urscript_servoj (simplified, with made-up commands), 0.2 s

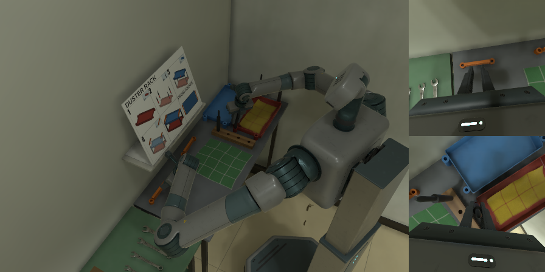R joints 67 29 -85 91 55 -83 85, 682 -162 79, 25 -10 -96, -36 -93 0, 19. L joints 36 58 -55 120 30 -83 76, 582 382 94, 49 19 -85, 35 -93 0, 20. Torso joints 784. Base. Camera -320 914 1474, 53 -45 -72, -66 -75 -1
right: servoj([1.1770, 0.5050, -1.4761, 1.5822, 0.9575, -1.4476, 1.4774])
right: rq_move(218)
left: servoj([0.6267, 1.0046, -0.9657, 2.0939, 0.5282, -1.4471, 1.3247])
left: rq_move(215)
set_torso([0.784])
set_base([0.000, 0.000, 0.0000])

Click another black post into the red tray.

right: servoj([1.1845, 0.5088, -1.4696, 1.5937, 0.9676, -1.4605, 1.4777])
right: rq_move(254)
left: servoj([0.6278, 1.0071, -0.9643, 2.0991, 0.5302, -1.4500, 1.3259])
set_torso([0.783])
set_base([0.000, 0.000, -0.0001])
